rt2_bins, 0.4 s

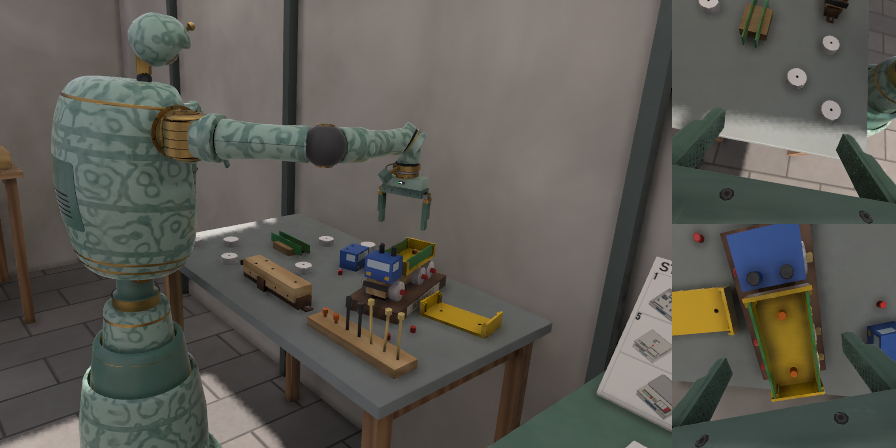R 544 -454 214, 0 0 -100, -34 94 0, 108. L 398 322 225, 0 -64 -77, -100 0 0, 110. Base. Camera -495 -1438 658, 61 73 -31, 78 -63 4

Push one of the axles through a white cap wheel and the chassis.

0 128 128 128 128 128 128 4 128 128 128 128 128 128 0 128 128 116
